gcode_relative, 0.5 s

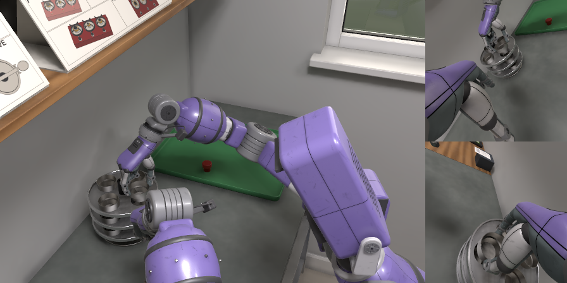R 575 -339 173, 0 0 -100, 82 57 0, 31, tips 15 14 124, 15 77 125, 6 44 65, -10 42 57. L 506 -84 226, 0 0 -100, -51 86 0, 65, tips 15 8 124, 15 -100 126, 6 -44 74, -10 -40 66. Base. Camera 411 592 952, -3 -82 -57, -100 4 0

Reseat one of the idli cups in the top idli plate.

T1 G91 G1 X1.1 Y1.4 Z18.4 A0.0 B0.0 C0.0 S16.5
T1 M100 (middle) 0.0 0.5 -2.6
T1 M100 (ring) 0.0 1.7 -1.2
T2 G91 G1 X0.0 Y0.0 Z0.0 A0.0 B0.0 C0.0 S65.2
